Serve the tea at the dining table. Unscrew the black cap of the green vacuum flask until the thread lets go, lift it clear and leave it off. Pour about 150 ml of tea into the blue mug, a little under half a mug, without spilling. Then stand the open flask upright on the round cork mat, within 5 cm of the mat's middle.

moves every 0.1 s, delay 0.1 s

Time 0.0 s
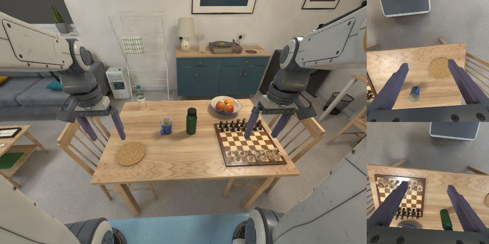C542 R562589331500600500400500495080e544503263 L439589328500600500400500495080e451504259

hold
R497501504500503500500 L503503503500498498500
R492503510500508500500 L507508508499494495500
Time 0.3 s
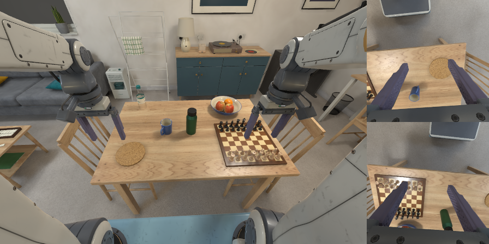C542 R561589332500600500400500496080e545503264 L439589329500600500400500495080e451504260

R484507522500516500500 L515517518497488490500
R475511535500525500500 L524526529495481485500
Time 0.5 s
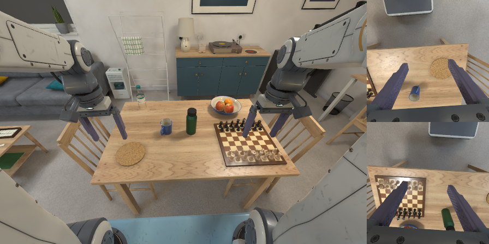C542 R559590334500600500400500503080e545504266 L441591331505600499401505489080e451504263

R468514544500533500500 L532534537494475480500
R464517548500537500500 L536538542493472477500
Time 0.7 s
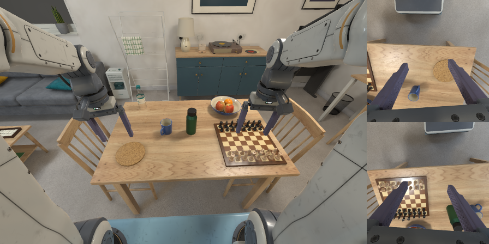C542 R554592341500600500402500520080e545504273 L446597337516599497404514476080e449505272

R464517549500539500500 L537539544494471476500
R465518549501540500500 L537539546494470475500
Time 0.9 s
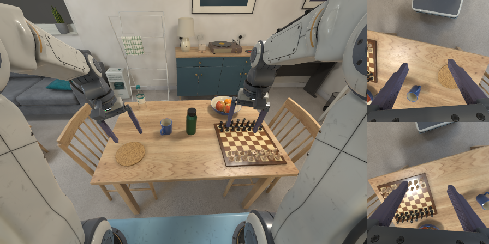C542 R547596352501600499411501546080e545506281 L454605346533594497415528456080e446508283

R466518547501541501500 L537539547494469475500
R466518545501541501500 L537538547493469475500
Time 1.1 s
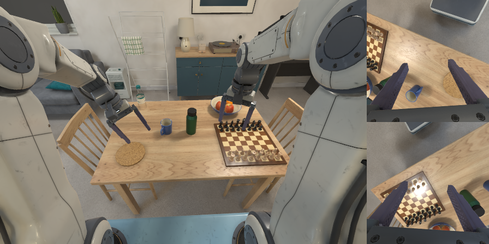C542 R541599359500600499425501566080e544508289 L460611353546589500429537440080e444512292

R468517544501541501500 L537538548493470475500
R469517542501540500500 L536538549494470475500
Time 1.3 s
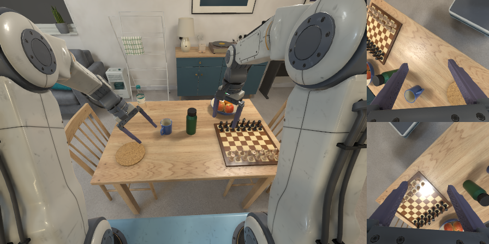C542 R537601365500600499438500578080e542511297 L465616359555583504441542431080e442517301

R470517540501540500500 L536537549494469475500
R471517539501540500500 L535537549494469475500
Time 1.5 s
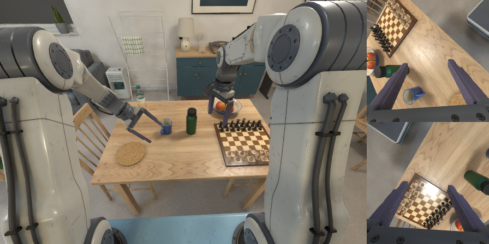C542 R532604372500600500457501590080e539515303 L471623368565575511461546420080e440523309

R473517537501540500500 L534537550494469475500
R474518536500541501500 L533538550494469475500
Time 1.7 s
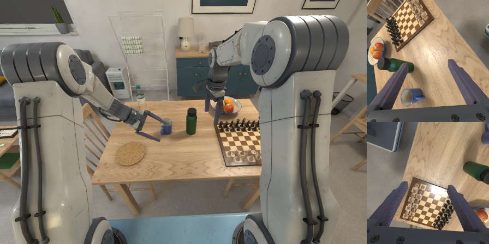C542 R526607380501600500485500599080e537519310 L478630378574563523488546412080e440530317

R475518534500540501500 L532537551494469475500
R477518532501540500500 L532537551494469476500
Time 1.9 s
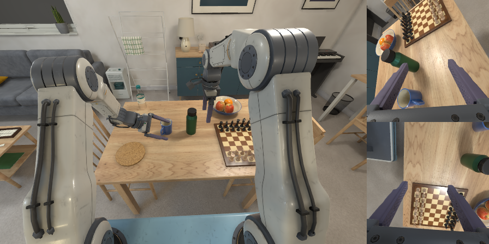C542 R523610384500600499503501600080e535524315 L482635384577556531504544410080e440539324

R478517530501540500500 L531537551494469476500
R479517529501541500500 L530537550493469476500
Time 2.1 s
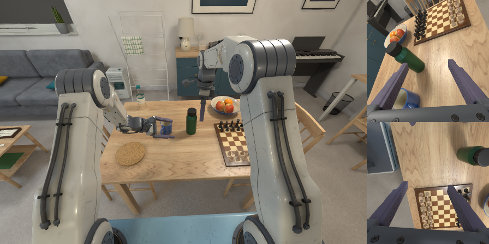C542 R519613389500600500526500597080e533529320 L488641393577547543526538411080e443548330

R480517528500541500500 L529538550493469475500
R481518526500540500500 L529538550494469475500
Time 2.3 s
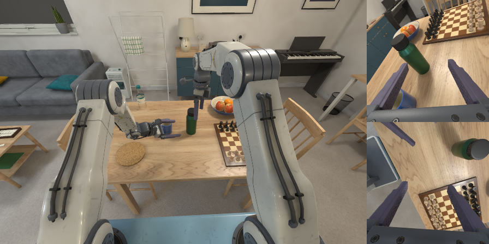C542 R516615394500600500548500588080e531534325 L493648401575538554546529416080e447557334

R482517524501539500500 L528538549494470476500
R485516522501538500500 L527536547494471477500
